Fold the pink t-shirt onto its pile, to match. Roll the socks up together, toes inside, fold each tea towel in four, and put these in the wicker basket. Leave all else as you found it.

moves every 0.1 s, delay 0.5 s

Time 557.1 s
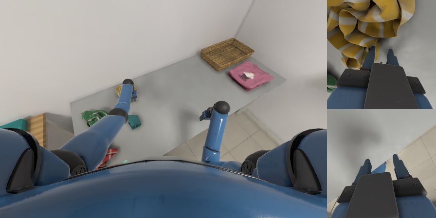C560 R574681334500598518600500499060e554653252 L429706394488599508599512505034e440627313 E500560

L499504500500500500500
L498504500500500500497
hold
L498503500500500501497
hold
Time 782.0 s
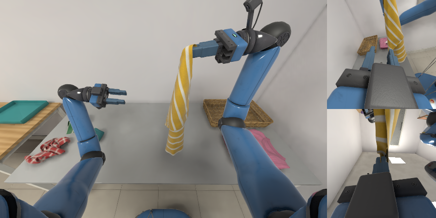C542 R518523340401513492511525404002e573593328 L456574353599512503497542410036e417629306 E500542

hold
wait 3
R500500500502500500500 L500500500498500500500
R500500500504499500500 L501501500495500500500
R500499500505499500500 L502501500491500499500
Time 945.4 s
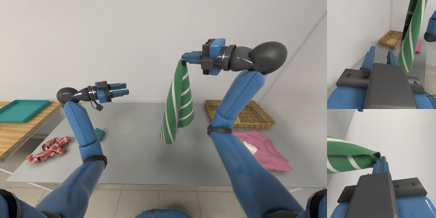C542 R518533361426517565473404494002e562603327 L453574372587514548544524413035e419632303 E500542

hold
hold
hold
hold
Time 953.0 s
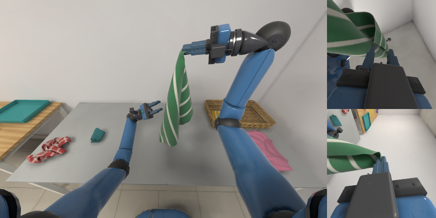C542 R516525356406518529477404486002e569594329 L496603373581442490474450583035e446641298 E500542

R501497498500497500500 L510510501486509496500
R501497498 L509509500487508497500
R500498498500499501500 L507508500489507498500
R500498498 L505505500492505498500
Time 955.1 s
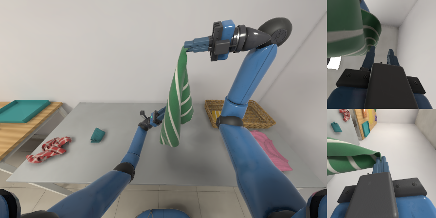C542 R516523354404517522479403485002e570592329 L505612373571430498502499600035e452642296 E500542

hold
L500498499500499499500
L500496497500499498500
L500493495500499497500
L499491494500499497500
L499489493500498496500
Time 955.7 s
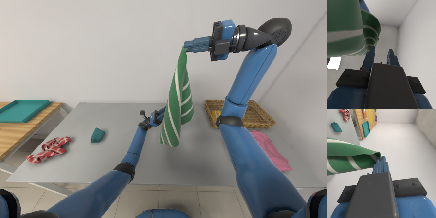C542 R516523354404517522479403485002e570592329 L505612373571429498502499600035e452642296 E500542

L499487492500498494500
L499486492500498494500
L498486493500498494500
L498488493500498495500
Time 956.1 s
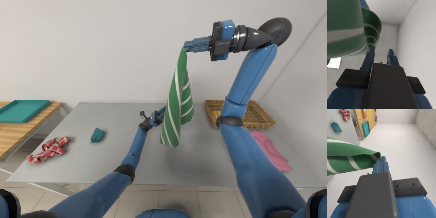C542 R516523354404517522479403485002e570592329 L505610372568427500500500600035e452644293 E500542

L499490494500498496500
L499492495500498496500
L499496497
L500498498
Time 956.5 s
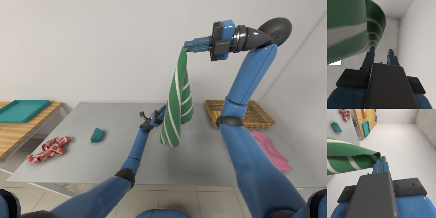C542 R516523354404517522479403485002e570592329 L504604369562421502497500600035e453646289 E500542

hold
L500499500
hold
hold
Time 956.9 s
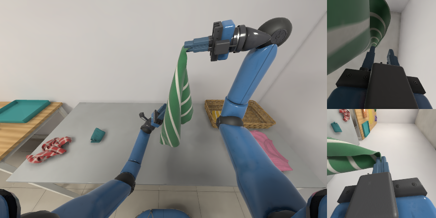C542 R516523354404517522479403485002e570592329 L504601367558418504494500600035e453648286 E500542

L501499499
L503498497500499500500
L505497496
L506496495500498501500
L507495494500498501500
L508494493500498501500
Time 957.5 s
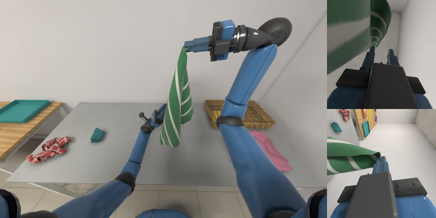C542 R516523354404517522479403485002e570592329 L504600366558418503494500600035e454648286 E500542

L509493495500497501500
L509492496500497501500
L509491498500498501500
L509490499
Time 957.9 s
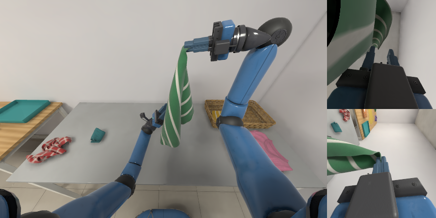C542 R516523354404517522479403485002e570592329 L507599364558419505492500600035e454649284 E500542

L509490500
L508490500
L508489500
L507489500
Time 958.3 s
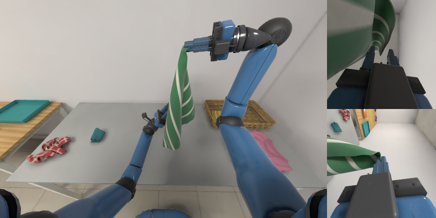C542 R516523354404517522479403485002e570592329 L511595363559420507488500599035e455650282 E500542

L506490501
L505492501
L504494500
L502496500
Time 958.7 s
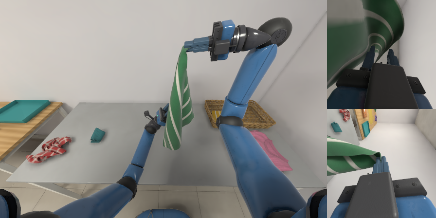C542 R516523354404517522479403485002e570592329 L515591363559420507488500599035e456649283 E500542

hold
L500499500
hold
hold
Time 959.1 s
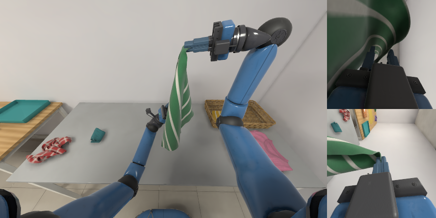C542 R516523354404517522479403485002e570592329 L517587363559420507488500599035e458648284 E500542

hold
hold
hold
hold
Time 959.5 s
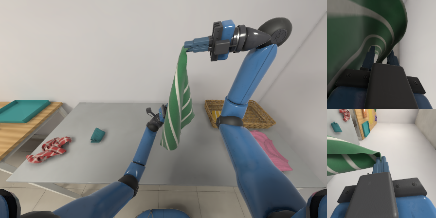C542 R516523354404517522479403485002e570592329 L517587363559420507488500599035e458648284 E500542

hold
hold
hold
hold
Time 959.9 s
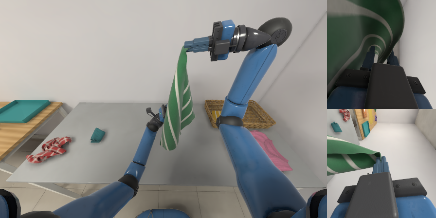C542 R516523354404517522479403485002e570592329 L517587363559420507488500599035e458648284 E500542

hold
hold
hold
hold
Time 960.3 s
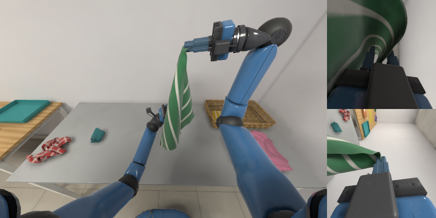C542 R516523354404517522479403485002e570592329 L517587363559420507488500599035e458648284 E500542

hold
hold
hold
hold
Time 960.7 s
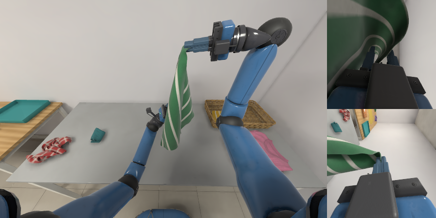C542 R516523354404517522479403485002e570592329 L517587363559420507488500599035e458648284 E500542

hold
L500499500500500500464
hold
hold
